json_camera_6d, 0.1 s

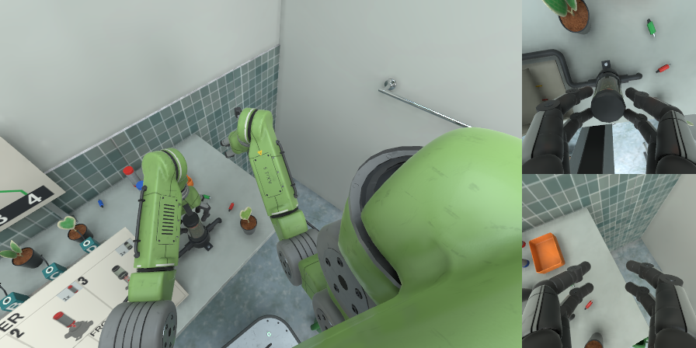R -70 -91 805, -23 7 97, 92 -31 24, 50, tips 18 -33 147, 18 33 147, -18 33 147, -18 -33 147. L -210 138 734, 0 60 80, 79 -49 37, 45, tips 18 31 146, 18 -31 147, -18 -30 146, -18 30 147. Base. Camera 814, 0 -60 -80
{"right": {"position": [-0.070, -0.091, 0.805], "rotation": [-0.317, -0.948, -0.005, 0.920, -0.309, 0.239], "gripper": 0.050, "thumb": [0.018, -0.033, 0.147], "index": [0.018, 0.033, 0.147], "middle": [-0.018, 0.033, 0.147], "ring": [-0.018, -0.033, 0.147]}, "left": {"position": [-0.210, 0.138, 0.734], "rotation": [-0.615, -0.629, 0.475, 0.788, -0.492, 0.369], "gripper": 0.045, "thumb": [0.018, 0.031, 0.146], "index": [0.018, -0.031, 0.147], "middle": [-0.018, -0.030, 0.146], "ring": [-0.018, 0.030, 0.147]}, "base": [0.000, 0.000, 0.000]}

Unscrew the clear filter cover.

{"right": {"position": [-0.069, -0.091, 0.805], "rotation": [-0.317, -0.948, -0.005, 0.920, -0.309, 0.239], "gripper": 0.050, "thumb": [0.018, -0.033, 0.147], "index": [0.018, 0.033, 0.147], "middle": [-0.018, 0.033, 0.147], "ring": [-0.018, -0.033, 0.147]}, "left": {"position": [-0.210, 0.139, 0.734], "rotation": [-0.284, -0.765, 0.579, 0.959, -0.227, 0.169], "gripper": 0.033, "thumb": [0.018, 0.023, 0.146], "index": [0.018, -0.022, 0.147], "middle": [-0.018, -0.022, 0.146], "ring": [-0.018, 0.021, 0.147]}, "base": [0.000, 0.000, 0.000]}
